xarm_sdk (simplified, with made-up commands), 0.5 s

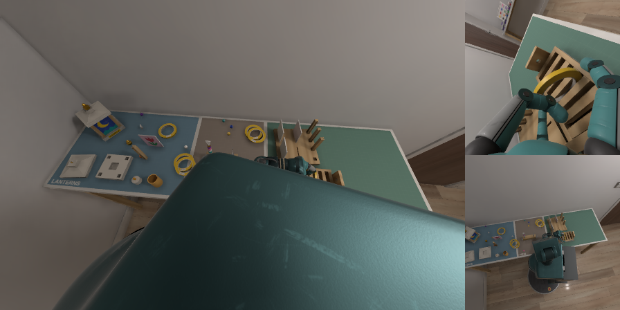R -216 -412 104, -88 -19 -44, 43 9 -90, 104, tips 0 28 101, 66 38 152, -66 38 153. Base. Head -72 61. Camera 50 -62 740, 15 -46 -88, -95 -31 0
arm.set_servo_cartesian([-215.7, -412.1, 104.1, -116.0, -0.1, 102.2])
arm.set_gripper_position(598)
arm.move_thumb(0.0, 27.9, 101.5)
arm.move_index(66.4, 38.3, 152.4)
arm.move_middle(-66.1, 38.2, 152.8)
base.move(0.0, 0.0, 0.0)
head.move(-72.1, 61.4)

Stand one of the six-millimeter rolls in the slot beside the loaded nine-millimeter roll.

arm.set_servo_cartesian([-189.3, -422.4, 163.5, -117.9, 3.0, 101.7])
arm.set_gripper_position(602)
arm.move_thumb(0.0, 28.0, 102.3)
arm.move_index(66.2, 38.8, 152.3)
arm.move_middle(-66.2, 38.2, 152.7)
base.move(0.1, 0.0, 0.0)
